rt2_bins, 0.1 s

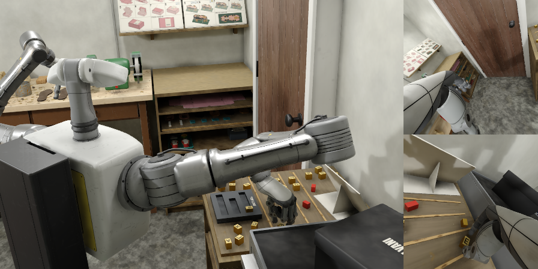R 465 -323 51, 0 0 -100, 1 -100 0, 15, tips 15 29 134, 17 73 135, 7 47 80, -11 43 71. L 380 558 338, 0 0 -100, -100 0 0, 104, tips 9 10 133, 25 -112 135, 6 -113 135, -11 -113 131. Camera -527 -882 823, 70 60 -39, 64 -77 -5

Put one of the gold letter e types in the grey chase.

0 128 128 125 128 128 128 220 128 128 128 128 128 128 128 128 128 128 128 128 128 128 128 128 128 128 0 128 128 128 128 128 128 128 128 128 128 128 128
